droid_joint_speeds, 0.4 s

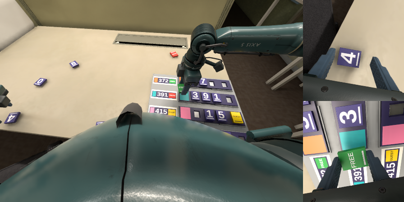R joints 94 53 -100 122 -91 82 -12, 381 -192 76, 1 1 -100, -99 16 -1, 48. L joints 75 86 -88 104 -120 87 111, 378 563 53, 1 46 -89, 100 -1 1, 68. Torso joints 284. Base. Head -8 58. Camera 98 -10 447, 53 -8 -85, -14 -99 0

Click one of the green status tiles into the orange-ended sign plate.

[-0.02, 0.60, 0.03, -0.18, 0.00, 0.05, -0.68, 0.65, 0.00, 0.00, 0.00, 0.00, 0.00, 0.00, 0.00, 0.39, 0.000, 0.000, 0.000, 0.000, 0.00, 0.00]
